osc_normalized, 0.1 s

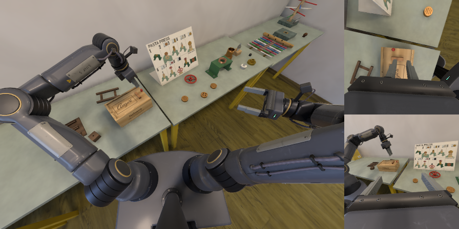R 311 -332 274, 57 80 -21, 80 -59 -6, 110. L 515 151 199, 14 -19 -97, -80 -59 0, 26. Base. Camera 39 -6 650, 50 -5 -86, -9 -100 0

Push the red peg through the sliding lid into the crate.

done
